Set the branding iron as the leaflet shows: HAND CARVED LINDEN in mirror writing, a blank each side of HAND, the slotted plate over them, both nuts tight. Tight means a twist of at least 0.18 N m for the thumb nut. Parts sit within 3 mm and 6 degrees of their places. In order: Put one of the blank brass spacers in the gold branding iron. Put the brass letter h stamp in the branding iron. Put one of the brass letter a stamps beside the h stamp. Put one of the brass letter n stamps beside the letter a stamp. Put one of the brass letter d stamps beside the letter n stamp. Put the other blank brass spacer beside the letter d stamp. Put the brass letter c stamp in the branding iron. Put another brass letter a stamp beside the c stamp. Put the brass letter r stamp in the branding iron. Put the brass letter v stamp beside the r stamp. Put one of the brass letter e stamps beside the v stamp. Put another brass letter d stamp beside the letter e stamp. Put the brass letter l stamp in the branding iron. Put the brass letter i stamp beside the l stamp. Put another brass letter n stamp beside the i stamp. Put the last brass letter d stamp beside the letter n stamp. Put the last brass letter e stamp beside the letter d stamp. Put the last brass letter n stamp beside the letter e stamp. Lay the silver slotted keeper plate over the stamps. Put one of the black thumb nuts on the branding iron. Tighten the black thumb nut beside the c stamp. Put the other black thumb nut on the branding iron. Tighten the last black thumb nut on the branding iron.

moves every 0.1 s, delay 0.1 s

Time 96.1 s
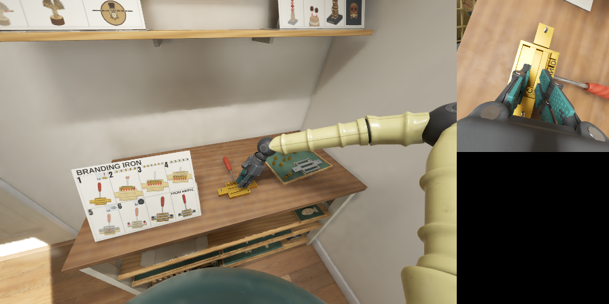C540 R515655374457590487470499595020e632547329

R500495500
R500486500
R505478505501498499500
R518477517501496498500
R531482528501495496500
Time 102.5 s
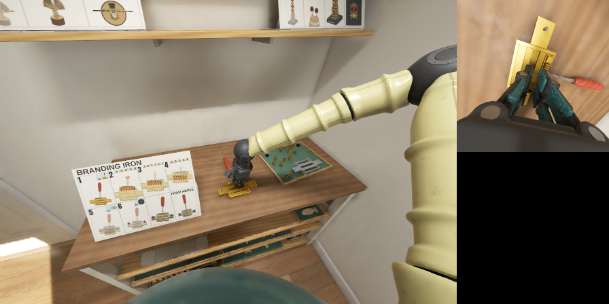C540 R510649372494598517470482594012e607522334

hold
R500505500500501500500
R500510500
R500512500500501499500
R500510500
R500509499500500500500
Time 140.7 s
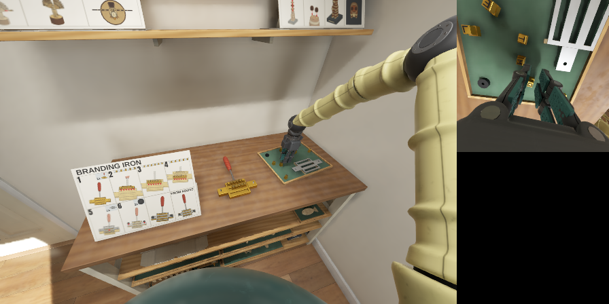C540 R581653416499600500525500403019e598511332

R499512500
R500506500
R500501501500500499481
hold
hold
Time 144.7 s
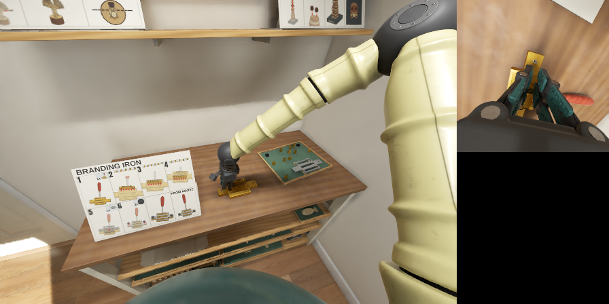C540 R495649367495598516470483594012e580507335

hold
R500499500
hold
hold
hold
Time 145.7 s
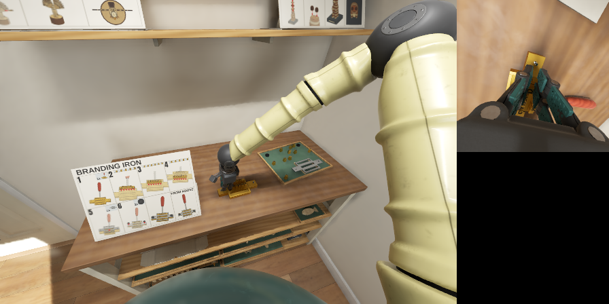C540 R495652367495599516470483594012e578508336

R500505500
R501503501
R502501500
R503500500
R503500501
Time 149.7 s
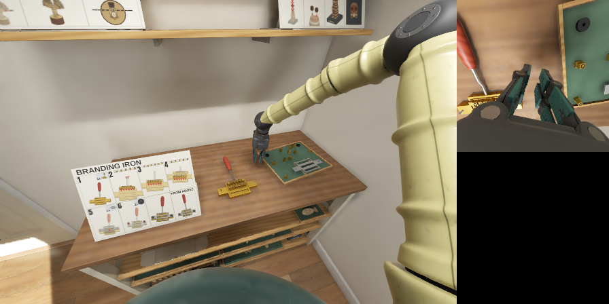C540 R540645410500600500598500481019e586507333

R524499515500536499500e492498501
R524500515500535499500
R524500515500535500500
R523500514501536500500
R523500514501536499500
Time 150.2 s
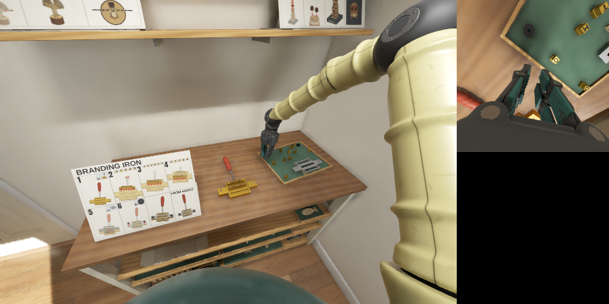C540 R553645419499600500564500423019e582506334

R522499514500535499500e491502504
R522500514500536500500
R523501514500536500500
R522501514500536500500
R521500516501536500500
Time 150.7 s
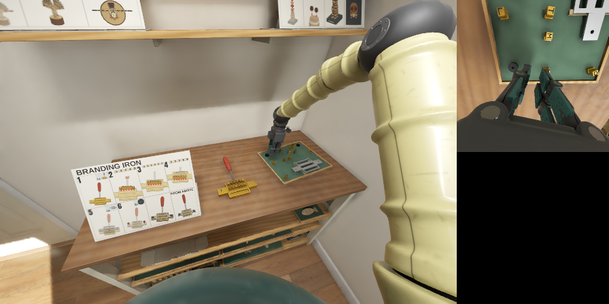C540 R565645427499600500501500400019e576508336

R521500517501535500500e491509507
R523501518500536500500e493512509
R524503519500536500500e492515510
R525504522500535499500e492518512
R525505523500534499500
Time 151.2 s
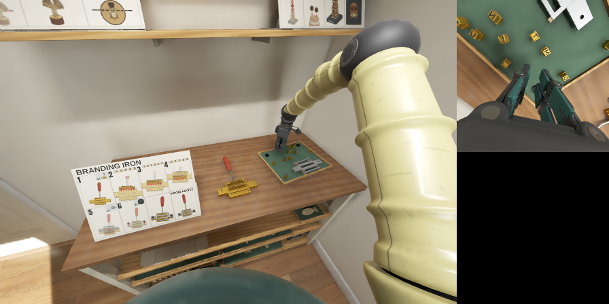C540 R578646437499600500438499422019e572513341

R523507522500529500500
R519512517500522500500
R511513510501512499500
R502512503
R499506499
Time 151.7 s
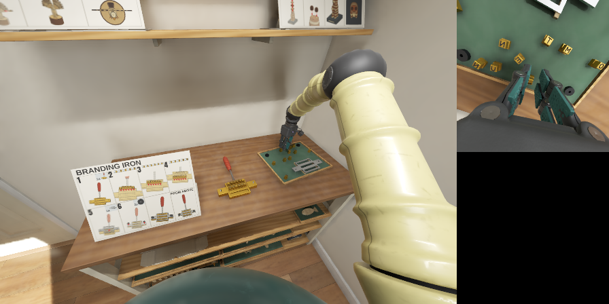C540 R587651446499600500412499453019e570526347

hold
R500500500
R500500500500500500500
hold
hold
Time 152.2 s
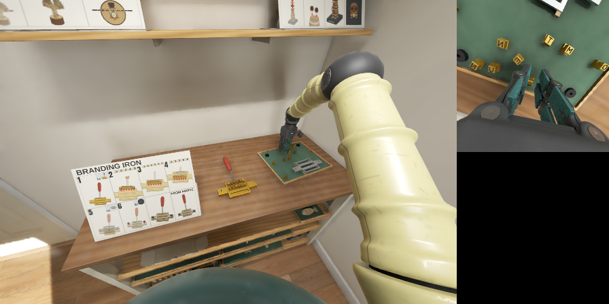C540 R587653446500600500412500452019e570526348

hold
hold
R501508500
R501515500
R501516500
R500511500
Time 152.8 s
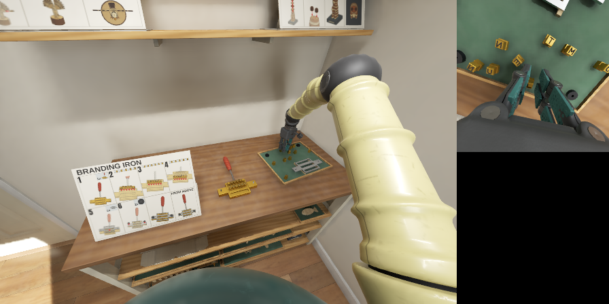C540 R588656446500600500412500452019e570529349

hold
R500500500500500500481
hold
hold
hold
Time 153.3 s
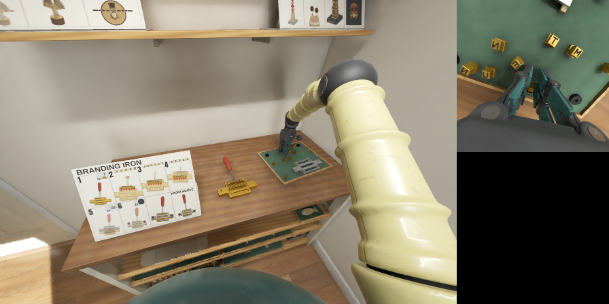C540 R588659446500600500412500452012e570531350

R499498499
R499490499
R499480499500498500500
R495473492500487500500e506478489
R489473484499475501500e512472484
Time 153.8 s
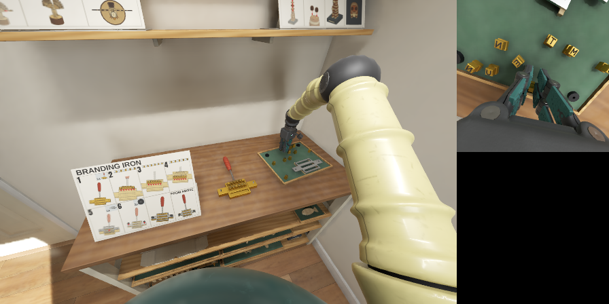C540 R588654445500600500413500451012e570527348

R484479480499468501500
R483487479499465501500
R482494479498464501500
R482496481498464501500
R482497482498464501500e513491492
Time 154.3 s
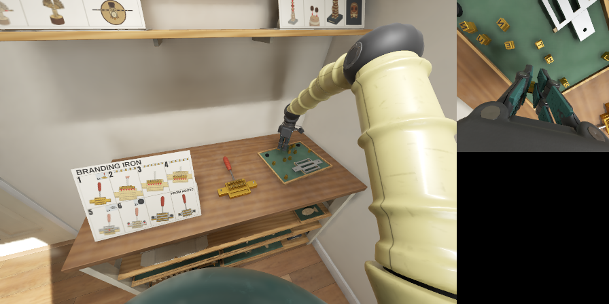C540 R580645435499600498454498411012e575514341

R482497483498464500500e514493493
R482497485498464500500e511494493
R482498485498464500500
R482499485498464500500
R481499486498464500500
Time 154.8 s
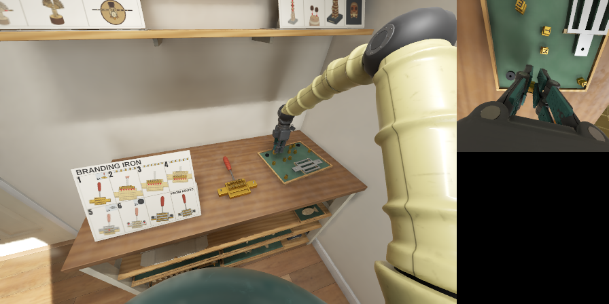C540 R570644426501600495521495402012e581510337

R480499486499464500500e507496496
R480499485499464499500e507495495
R480499484499464499500e506496496
R480499484498465499500e504496496
R479499484499465499500e503495496
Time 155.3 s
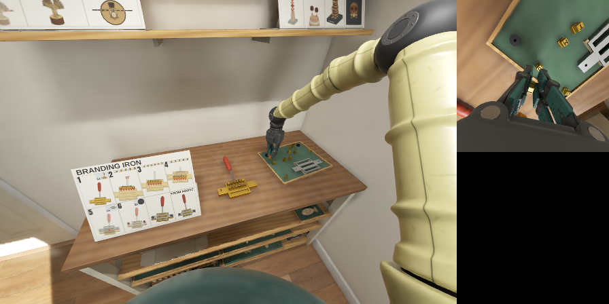C540 R560644418506600496578493438012e584507334

R478500483499464499500e503495495
R479500481499464499500e503495495
R479499480500464499500e504494494
R478499480500464499500e504494494
R478500479500465499500e504495495
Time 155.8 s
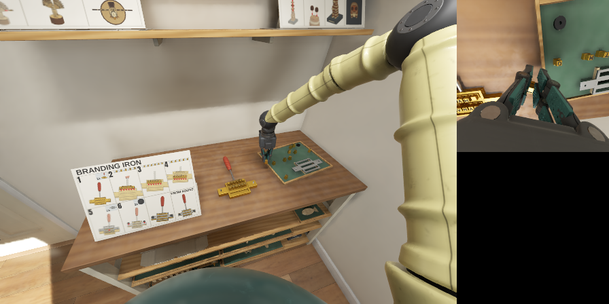C540 R548643409510599500599490501012e585504331

R478500478500465499500e505495495
R479500477500464499500e505494494
R480500475501464499500e506495494
R480500474501464499500e508495493
R479500473501464499500e508496494
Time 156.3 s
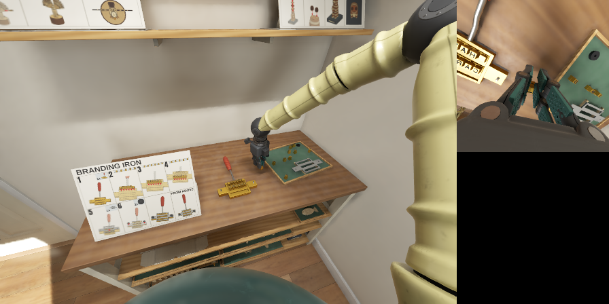C540 R537644396510599508576487563012e587501328

R479500472500464500500e509497494
R479500470501464500500e509497494
R480501469501465500500e510498495
R479501467501465500500e509499496
R478502466501465500500e508501497
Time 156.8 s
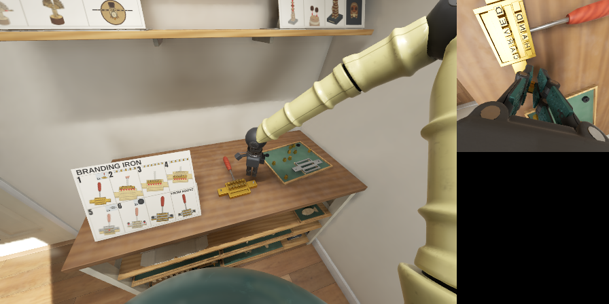C540 R526644381503599515519484597012e591498325

R479504467501469500500e504502499
R482507472500476501500e501502502
R489510483500486501500e498504505
R496511494e497506506
R500508500e498505504
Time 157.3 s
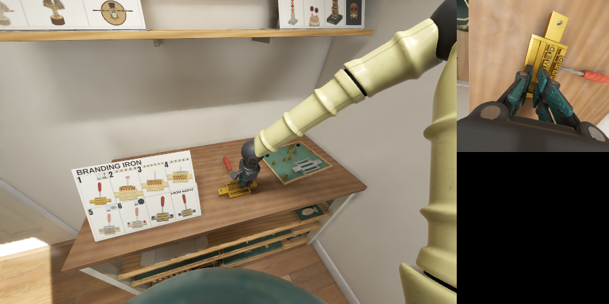C540 R516647366494598517470483594012e592499325

Re499502501
hold
hold
hold
hold
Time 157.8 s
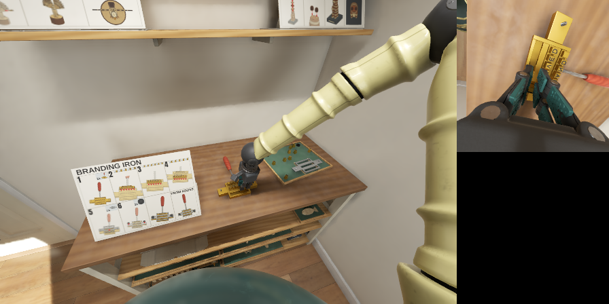C540 R516649366494598516470483594012e591500326

hold
R499505499500500499500
R498510500
R498512500
R499511500
R501509499e497504505
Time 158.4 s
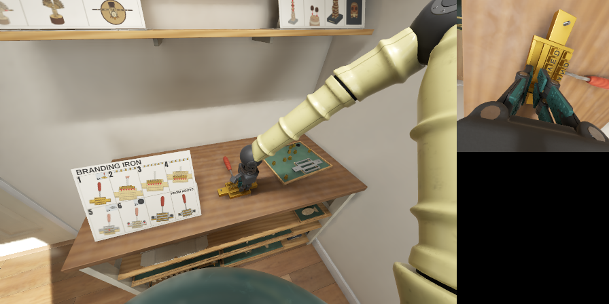C540 R516652365495599516470483594012e588501328

R501508499e498505505
R501505499e499503503
R502503499e501502501
R502502501495500498500e505507503
R502502502490500496500
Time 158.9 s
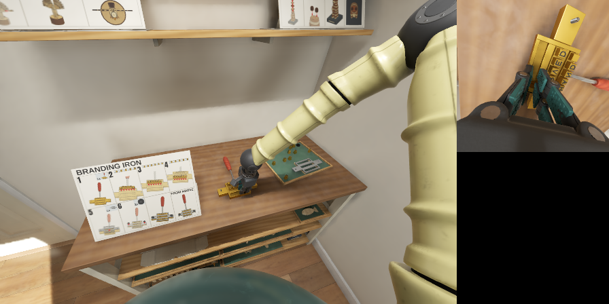C540 R516656365495599516470483594012e587503330

R501504503489500496500
R500504502491500498500
R500502501495500499500
hold
hold
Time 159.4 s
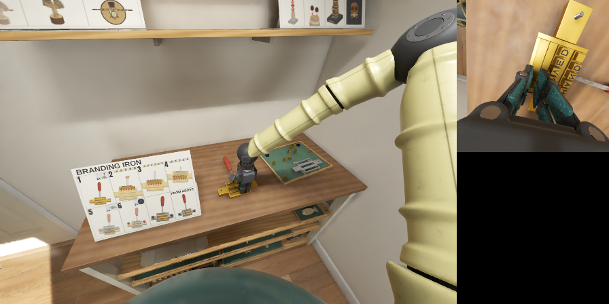C540 R517657367500600500470500595012e591511334

R500500500500500500500
hold
hold
hold
R500500500500500500514
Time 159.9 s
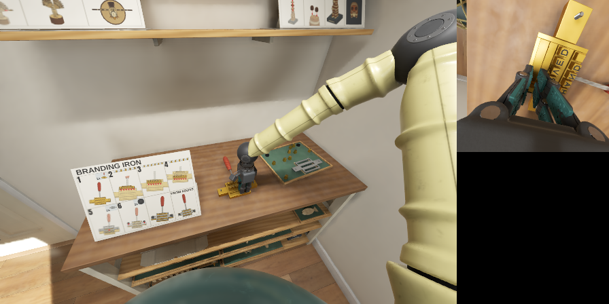C540 R517657367500600500470500595012e591511334

R500500500500500500507
hold
hold
R499499500
R499491500
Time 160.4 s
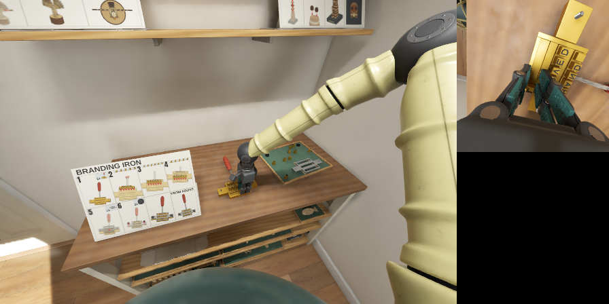C540 R517657367500600500470500595019e592511334

R501481501500501499500
R513476509500502499500
R528477520500505500500
R541484531500508500500e537504486
R549489537500509500500
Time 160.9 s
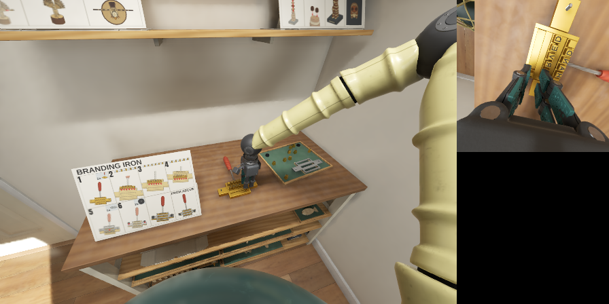C540 R523648371500600500473500596019e598507329

R550494538500510500500
R550496539500512500500e528512492
R550497539500513500500e525514494
R551499540500514499500e521513495
R552500539500514499500
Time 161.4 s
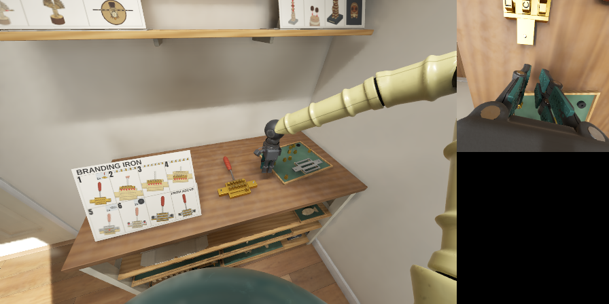C540 R549644392500600500494500600019e616513323

R551500539501514499500
R550499539501514499500
R551500539501515499500e511517503
R552501540501515500500
R552501540501514500500
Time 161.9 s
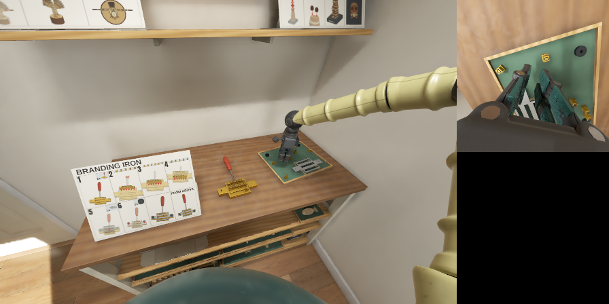C540 R577644413500600500521500598019e624521323

R551500539501514499500
R550500539501513499500e501522511
R550501539501512499500e500526513
R551503539501512499500e497530516
R548504537501510499500
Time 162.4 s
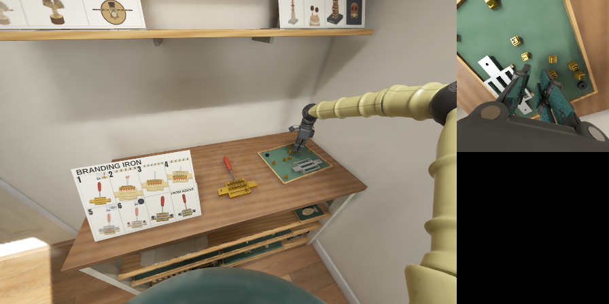C540 R606645434500600500545500590019e626534328

R543505533501508499500
R534507527501506499500
R525511521501504499500
R514513513501502499500
R504513505
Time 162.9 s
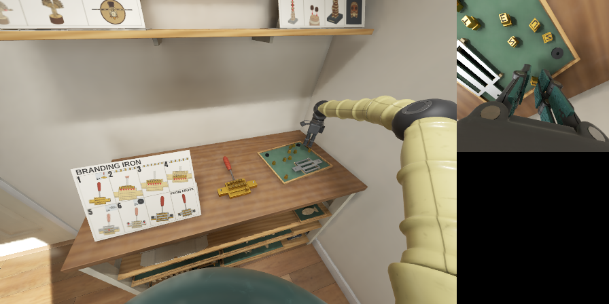C540 R627648450500600500557501582019e621550337

R499508500
R498502499
hold
hold
hold
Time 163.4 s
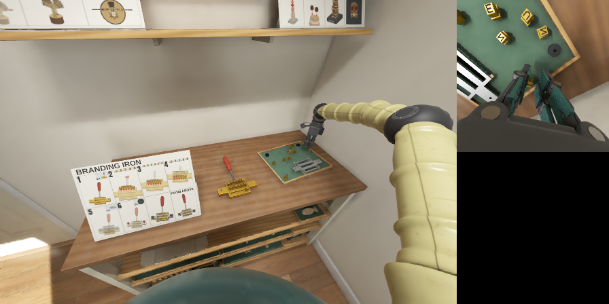C540 R629652452500600500557500582019e621553338

hold
hold
R499506498500498500500
R500513497500497501500
R500515498
R500511499
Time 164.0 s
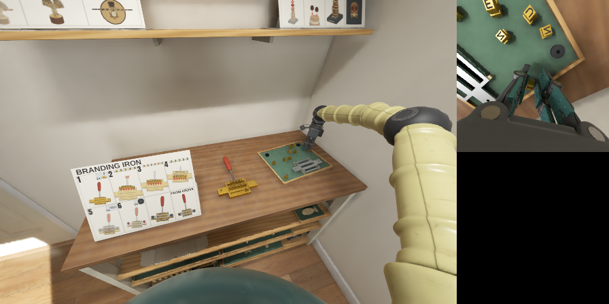C540 R629656451500600500555500583019e621555338

R499505499
R499500499500500500481
hold
hold
hold
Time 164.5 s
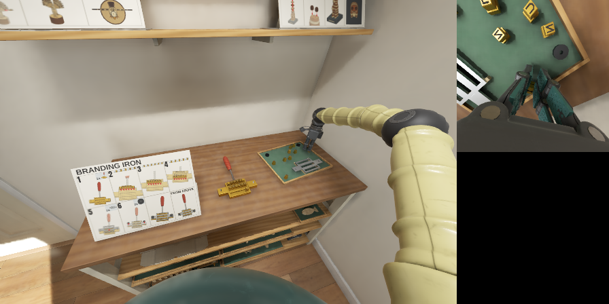C540 R629658451499600500555500583012e621556339

R500498500
R500489500
R497479499500499499500
R486471490500497499500e507474489
R472471480501495499500e512464483
R459476471501493500500e512458477
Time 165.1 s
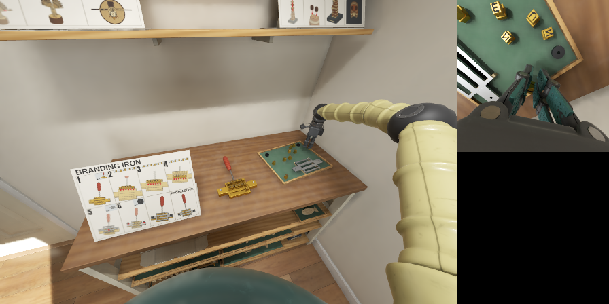C540 R626651449500600500553500585012e622550336

R449486464501491500500e508460479
R444492461501490499500e505463480
R443495459501489499500
R443496459501488500500
R443498459501487500500
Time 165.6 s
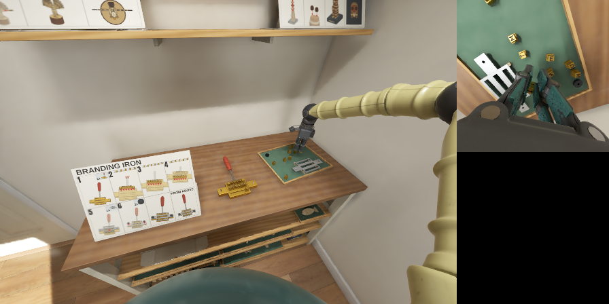C540 R601644430502600504539495592012e626529325

R444499460502486500500e495477490
R444499459502485500500e493480492
R445499459502485500500e490480494
R445500459502486500500e486480497
R444500459502486500500e483481499
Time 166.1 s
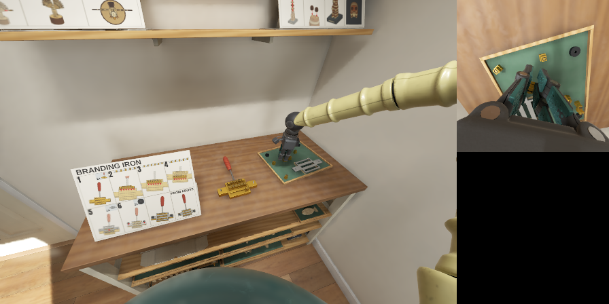C540 R571643408501600509513491599012e622515320

R444500459502486500500e480482500
R445500459502486501500e477482501
R446500460502487501500e474483503
R446501460502488501500e470484505
R446501461502489501500e466484506
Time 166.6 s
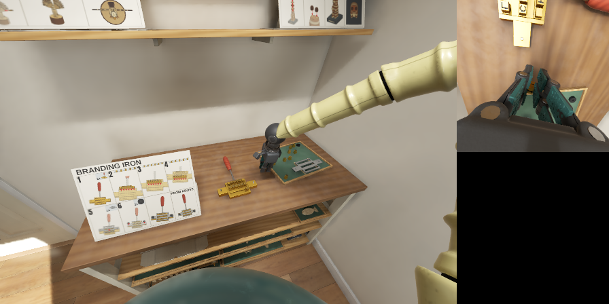C540 R542643386498599514488486598012e610504320

R449501463501491501500e464486507
R454503466501492500500e464489507
R462505473501494501500e467493507
R471508480500496501500e473496507
R484510489e482501508
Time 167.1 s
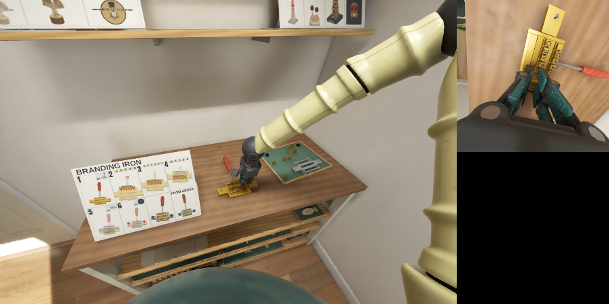C540 R516644367495598517472482594012e590496324

R495512496e491504507
hold
R500502500
hold
hold
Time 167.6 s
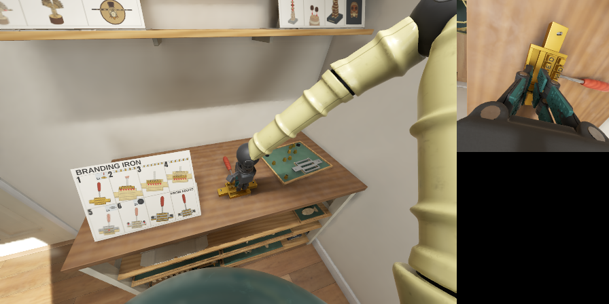C540 R512649364494598516471483594012e584497326

hold
hold
R500500500
hold
hold
R500505500
